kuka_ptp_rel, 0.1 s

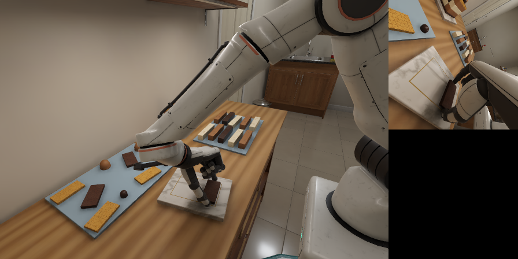R joints -27 30 107 -60 96 82, 463 79 39, -43 -12 -89, 22 -98 2, 60, tips 20 11 176, 22 122 178, 9 63 92, -14 60 82, -30 58 75. Torso joints 537. Base. Camera 261 506 509, 46 -75 -47, -85 -52 -1

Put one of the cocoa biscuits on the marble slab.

GRIP(62.2)
SET_thumb({thumb_x -0.7, thumb_y -5.3, thumb_z 0.0})
SET_index({index_x -0.2, index_y 5.5, index_z -0.1})
